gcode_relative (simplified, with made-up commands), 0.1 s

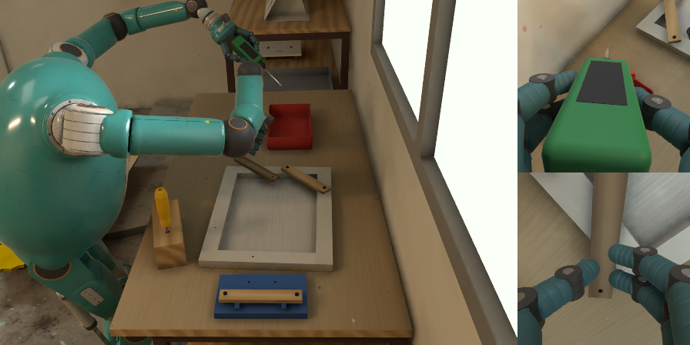R 511 -41 95, -1 1 -100, -91 -42 1, 7, tips 0 -12 144, 12 12 146, -12 11 146. L 605 189 295, 47 -67 -57, -88 -30 -38, 35, tips 0 26 144, 12 -26 146, -12 -26 146. Base. Camera 8 -1352 870, 31 79 -52, 92 -39 -5

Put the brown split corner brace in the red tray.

T1 G91 G1 X2.9 Y-9.4 Z-1.1 A0.0 B0.0 C-0.7 S44.6
T1 M100 (middle) 0.0 2.8 -0.3
T2 G91 G1 X0.0 Y0.0 Z0.0 A0.0 B0.0 C0.0 S20.3
